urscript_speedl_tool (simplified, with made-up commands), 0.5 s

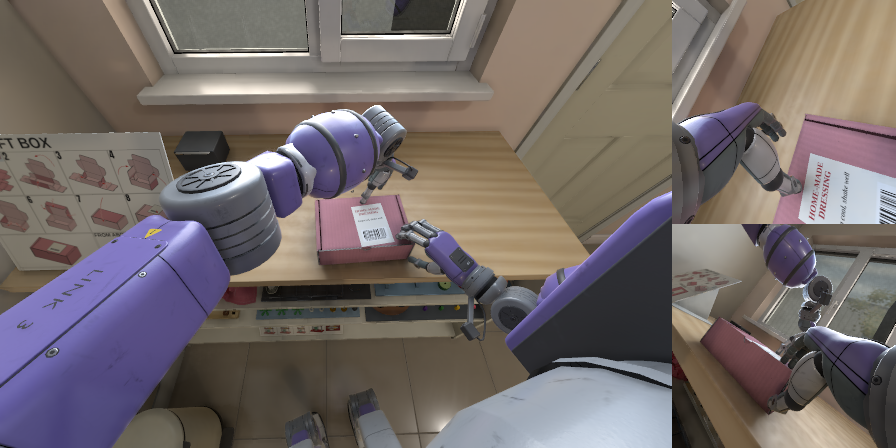R 164 475 278, -47 67 57, -43 -74 52, 54, tips 15 12 125, 21 80 125, 4 81 125, -12 82 122. L 94 454 434, -25 97 -7, -53 -19 -82, 71, tips 13 -4 124, 21 -89 125, 4 -90 125, -12 -91 122. Base. Head -18 54. Camera 1389, 0 81 59, 100 0 0

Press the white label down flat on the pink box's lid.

right: speedl(in_tool([0.111, 0.042, -0.012, 0.00, 0.00, 0.00]), a=5)
right: rq_move(114)
right: set_thumb([0.000, 0.000, 0.000])
right: set_index([0.000, 0.004, 0.002])
right: set_middle([-0.002, 0.011, 0.002])
right: set_ring([-0.001, 0.010, 0.001])
left: speedl(in_tool([0.042, 0.065, -0.062, 0.10, 0.00, 0.40]), a=5)
left: rq_move(186)
left: set_thumb([0.001, -0.024, 0.000])
left: set_index([0.000, 0.037, 0.000])
left: set_middle([0.000, 0.036, 0.000])
left: set_ring([0.000, 0.038, 0.000])
set_base([0.000, 0.000, 0.000])
set_head([0.00, 0.00])
